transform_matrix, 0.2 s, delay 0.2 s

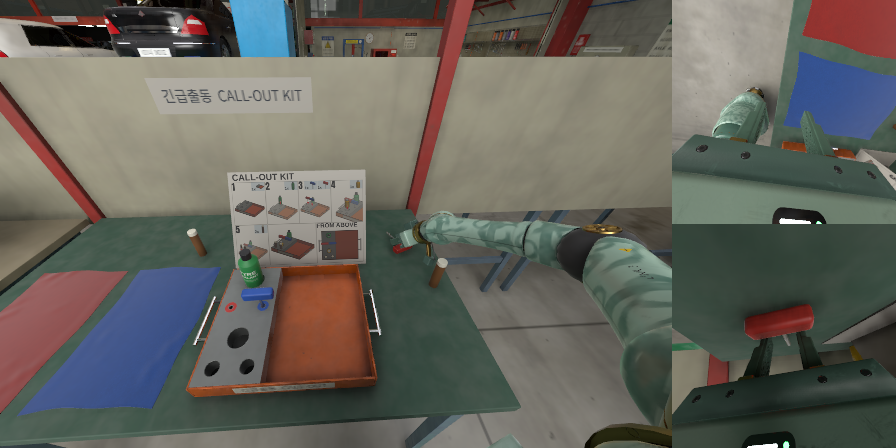R 642 -439 24, 66 8 -75, -13 99 -1, 34. L 422 444 232, 0 0 -100, 94 -34 -1, 50. Base. Head -20 38. Camera 158 -29 559, 74 -27 -62, -34 -94 0
right matrix: -0.740 -0.132 0.659 0.642 -0.103 0.991 0.084 -0.439 -0.664 -0.005 -0.747 0.024; gripper: 0.034
left matrix: 0.339 0.941 -0.004 0.422 0.941 -0.339 0.003 0.444 0.002 -0.005 -1.000 0.232; gripper: 0.050
base: 0.000 0.000 0.000
head: -0.344 0.663

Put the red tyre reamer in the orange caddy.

right matrix: -0.739 -0.131 0.661 0.648 -0.102 0.991 0.082 -0.439 -0.666 -0.007 -0.746 0.016; gripper: 0.000
left matrix: 0.339 0.941 -0.004 0.422 0.941 -0.339 0.003 0.444 0.001 -0.005 -1.000 0.233
